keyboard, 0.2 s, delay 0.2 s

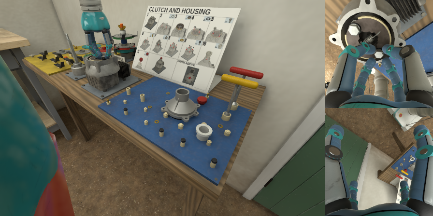R 394 -212 -61, 0 100 0, -68 0 73, 126, tips 0 -73 123, 72 0 123, 0 72 123, -72 0 123. L -209 154 514, -1 100 1, 56 -1 83, 21, tips 0 17 124, 17 0 123, 0 -17 123, -17 0 123. Base. Head 47 37. Camera 1089, 0 61 79, 100 0 0

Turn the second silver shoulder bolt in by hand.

L> q23
